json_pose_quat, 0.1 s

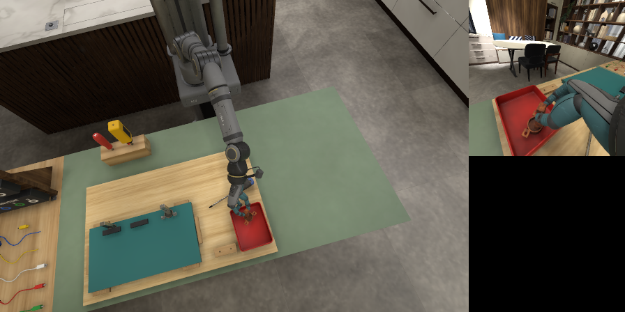R 751 52 955, 50 31 -81, 55 -84 1, 6, tips 13 26 104, 13 51 105, 6 38 53. Base. Camera 921 38 1774, -43 3 -90, 25 97 -8
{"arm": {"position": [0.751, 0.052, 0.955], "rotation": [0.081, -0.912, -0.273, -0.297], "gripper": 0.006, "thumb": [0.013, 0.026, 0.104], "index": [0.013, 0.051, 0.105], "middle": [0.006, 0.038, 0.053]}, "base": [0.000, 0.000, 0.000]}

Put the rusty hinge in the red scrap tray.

{"arm": {"position": [0.750, 0.052, 0.952], "gripper": 0.000, "thumb": [0.013, 0.032, 0.103], "index": [0.014, 0.046, 0.103]}}
